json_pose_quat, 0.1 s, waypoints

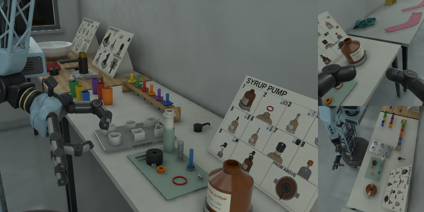R 220 -558 234, 66 -66 -35, -75 -58 -31, 48, tips 0 -36 158, 30 125 157, 0 35 160, -30 125 157. Camera 40 -1246 576, 41 84 -36, 90 -44 0
{"arm": {"position": [0.220, -0.558, 0.234], "rotation": [0.126, 0.694, -0.439, 0.556], "gripper": 0.048, "thumb": [0.000, -0.036, 0.158], "index": [0.030, 0.125, 0.157], "middle": [0.000, 0.035, 0.160], "ring": [-0.030, 0.125, 0.157]}}

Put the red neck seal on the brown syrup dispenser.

{"arm": {"position": [0.288, -0.541, 0.206], "rotation": [0.058, 0.781, -0.412, 0.465], "middle": [0.000, 0.034, 0.161]}}
